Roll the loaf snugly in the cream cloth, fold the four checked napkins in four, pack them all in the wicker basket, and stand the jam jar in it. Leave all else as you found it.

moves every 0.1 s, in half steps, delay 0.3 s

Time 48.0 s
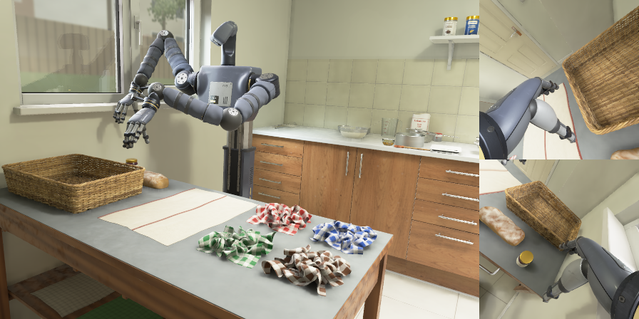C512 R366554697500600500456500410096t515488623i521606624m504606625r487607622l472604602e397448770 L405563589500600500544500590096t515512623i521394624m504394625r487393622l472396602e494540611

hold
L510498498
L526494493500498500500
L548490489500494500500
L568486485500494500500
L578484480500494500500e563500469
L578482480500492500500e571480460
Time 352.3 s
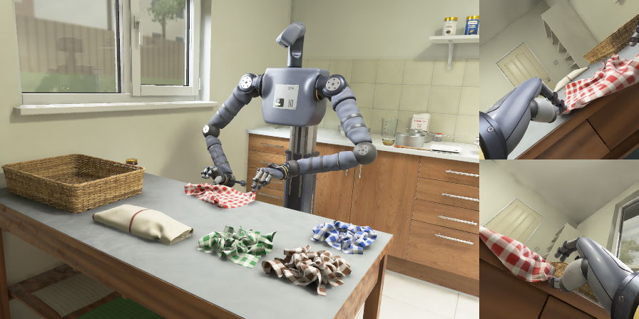C512 R469613637453528416486404476042t515517624i524575625m506574626r490540567l479539559e466569733 L521609603446571455554570547000t512455622i522458623m507447628r490457556l478458551e632568606

R502506500504500498500t500505500i500495500m500494500
R500504500t500505500i500495500m500495500
R500504502502500498500t500505500i500495500m500494500
R502506502502500498500t500505500i500495500m500494500
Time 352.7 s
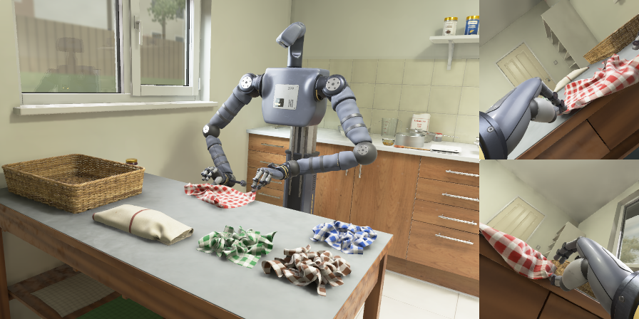C512 R470614637453531417485405474031t515522625i524568625m506568626r490540567l479539559e466569733 L521609603446571455554570547000t512455622i522458623m507447628r490457556l478458551e632568606

R502506502504500500500t500505500i500495500m500494500
R502506500504500500500t500505500i500495500m500494500
R500504502502500498500t499505500i500495500m500494500
R500504502502500498500t499505500i500494500m500494500
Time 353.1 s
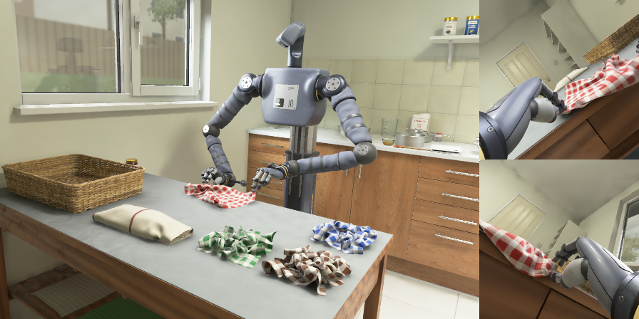C512 R470616637454533418483406471016t515529625i524561625m506560626r490540567l479539559e466569734 L521609603446571455554570547000t512455622i522458623m507447628r490457556l478458551e632568606

R500506502504500498500t500506500i500494500m500494500
R502506500t500506500i500494500m500494500
R502504500502500498500t500506500i499494499
Rt500507499i499495498
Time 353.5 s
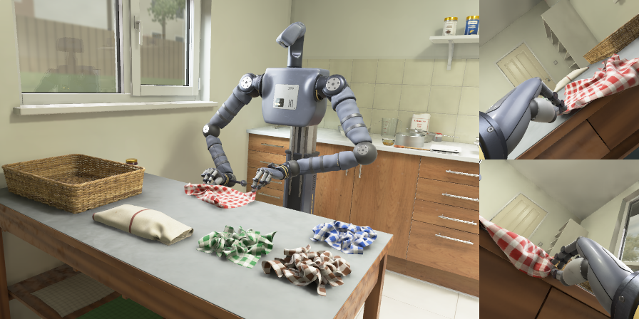C512 R470617638454535419482406469004t515535625i524555626m506552626r490540567l479539559e466568734 L521609603446571455554570547000t512455622i522458623m507447628r490457556l478458551e632568606

R500502500t500508499m500498499
hold
Rt501509497m500494497r500500499
Rt503523489i496490496m498487492r500500497l500500498
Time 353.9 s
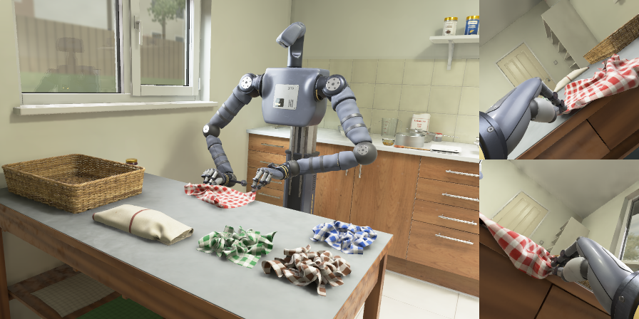C512 R470618638454537419481407468000t515539625i524549625m506549627r490540567l479539559e466568734 L521609603446571455554570547000t512455622i522458623m507447628r490457556l478458551e632568606

Rt505536480i494484492m497481487l501500497
Rt505538478i494481491m496479486r500500497
Rr500500497l501501498
R500502500502500500500t505534479r500500497l500500498
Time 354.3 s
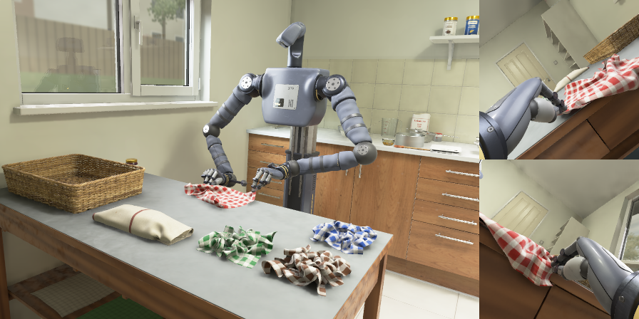C512 R470618638454537419481407468000t515543625i524549625m508549627r490540565l478539559e466568734 L521609603446571455554570547000t512455622i522458623m507447628r490457556l478458551e632568606

R500498502504500500500r500500497l500500498
R500496502504500498500r500500497l500500498
R500492502506500496500t505532481i494483491m497481487l500501498
R500486500508500496500t505533480i494482491m497481487r500501497l500501498
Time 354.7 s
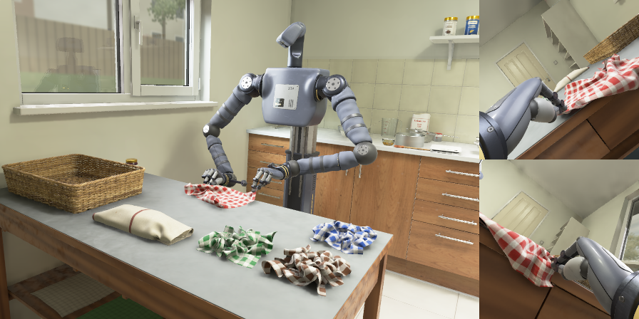C512 R470618638454537419481407468000t515546623i524548625m506549626r490540562l479540556e466568734 L521609603446571455554570547000t512455622i522458623m507447628r490457556l478458551e632568606

R500486500508500496500t505534480l500501498
R500486502510500496500t505534479l500501498
R500486502512498496500m497481487r500501499
R498484500512496494500t500497501i500503500m500503499r499501501l500500501
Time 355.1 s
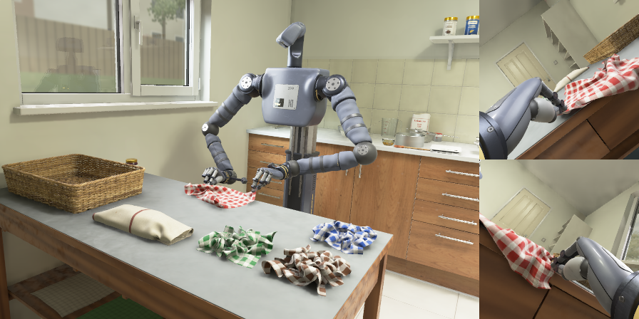C512 R470616638456542421479409463000t515546623i524547625m506548626r490540558l478541553e464566736 L521609603446571455554570547000t512455622i522458623m507447628r490457556l478458551e632568606

R496482500514494492500r500500504l501499504
R494480500518492492500t501498500i500502500m499502500r500499506l501498505
R494478500518492492500t502512495i498494498m499494497r500501500l501500500
R494478500518492492500t501508497i499495499m499495498r500500497
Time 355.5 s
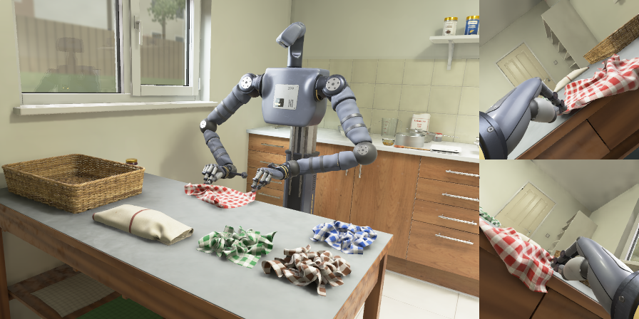C512 R470614638457549424477413457000t515546623i524548625m506548626r490541557l478542551e461562739 L521609603446571455554570547000t512455622i522458623m507447628r490457556l478458551e632568606

R496480500518492492500t501502499i500498499m500499499r500500497
R496482500516492492500t501501499i500498499r500501499l500500499
R496486500512494494500r500501501l500500501
R496488500508496496500r500500501l500499501
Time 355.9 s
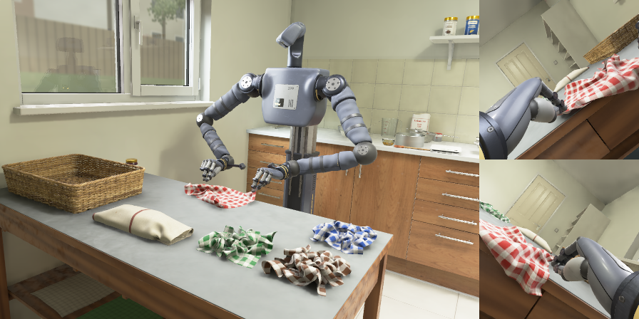C512 R470610639466562430474422443000t515545623i524551626m505550626r490542559l479541554e456555743 L521609603446571455554570547000t512455622i522458623m507447628r490457556l478458551e632568606

R498494500504498498500
Rr500500501l500500501
hold
hold
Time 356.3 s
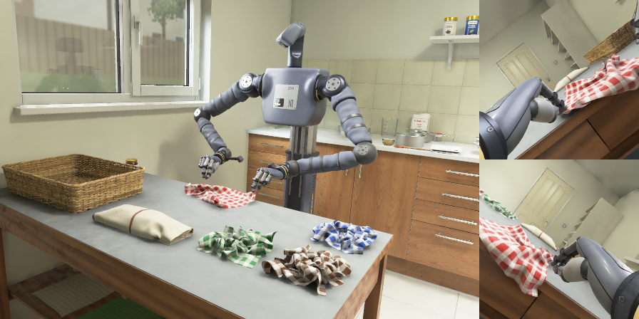C512 R469607639472570435473429435000t515544623i525551625m506551625r490542559l479541554e452549745 L521609603446571455554570547000t512455622i522458623m507447628r490457556l478458551e632568606

R504504502496500502500t500501500i499500500m499500500
R508508506492502504500t500490502i502508502m500510502r500499502l500500501
R512514510488506506500t500475502i501523502m500522502r500498503l500500502
R512518514484506506500t500469500i500527500m501524500r500498504e516528492
R514520514482506508500t500477499i499519499m500520499l500500502
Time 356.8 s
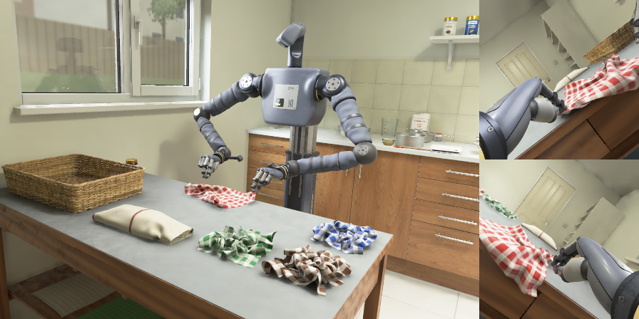C512 R469607639472570434473429435000t515544623i525551625m505551625r490542560l478541555e452549745 L521609603446571455554570547000t512455622i522458623m507447628r490457556l478458551e632568606

R514518512482508508500i498512498m500512499r500500502
R516520514482508508500m500506499r500501502l501498503
R516520514482506508500i499503499m501502499
R514522510482506508500l500500501
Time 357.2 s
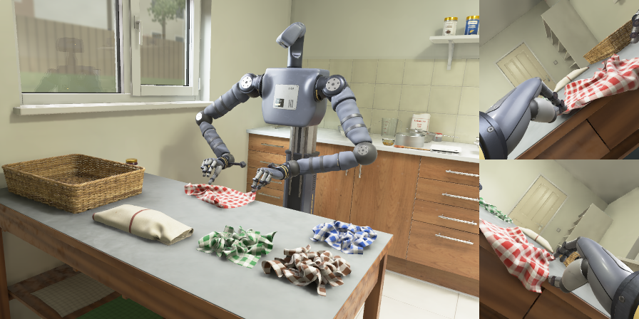C512 R471610641466561428475421445046t515515624i526577626m506576626r490540564l478541557e456555744 L521609603446571455554570547000t512455622i522458623m507447628r490457556l478458551e632568606

R510524506482506510500l500500501
R506528502482504510500
R504530498482504510500
R502530496482504510500
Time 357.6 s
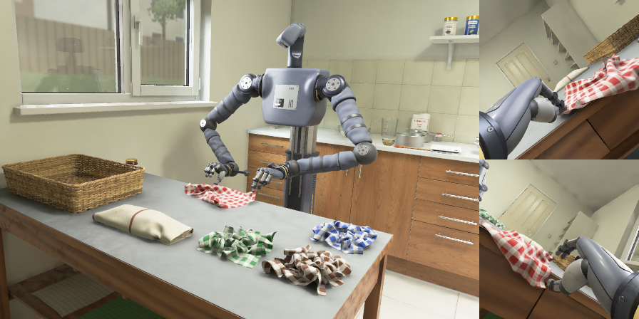C512 R474614644459548423477412457056t515511624i524582625m506582625r490540566l479539559e462563742 L521609603446571455554570547000t512455622i522458623m507447628r490457556l478458551e632568606

R502530496482504510500
R502530498482504510500
R502528498482504508500
R500524492486504506500
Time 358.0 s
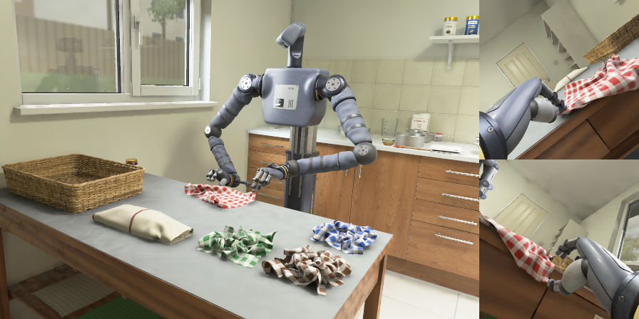C512 R475619643453534418484406470056t515511624i524582625m506582625r490540566l479539560e469571736 L521609603446571455554570547000t512455622i522458623m507447628r490457556l478458551e632568606

R496518486492502506500
R488510482496500504500
R484504478
R483502474
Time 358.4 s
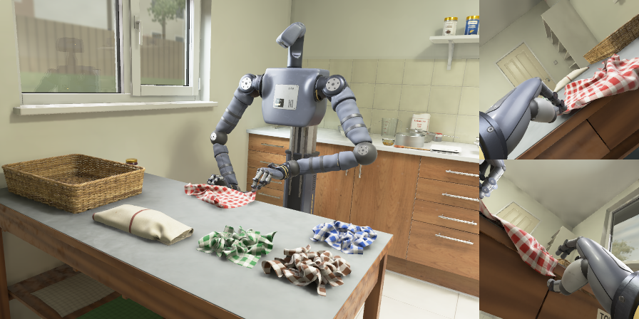C512 R475625643449520416489402483056t515511624i524582625m506582625r490540566l479539560e478578729 L521609603446571455554570547000t512455622i522458623m507447628r490457556l478458551e632568606

R483500476
R486500482
R488500484
R494496490i499499500
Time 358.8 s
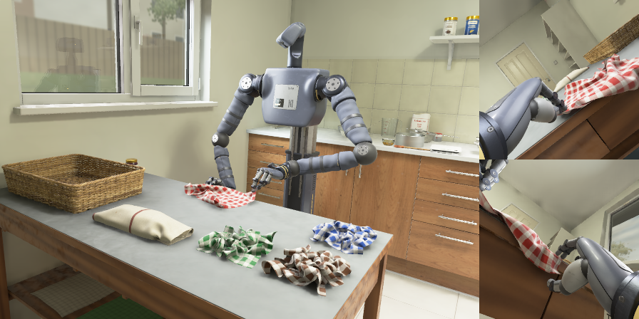C512 R473626639449517416491402485056t515511624i524582625m506582625r490540566l479539560e479579724 L521609603446571455554570547000t512455622i522458623m507447628r490457556l478458551e632568606

R498492496i499498501
R500488500
R502484502
R502484502i500500499
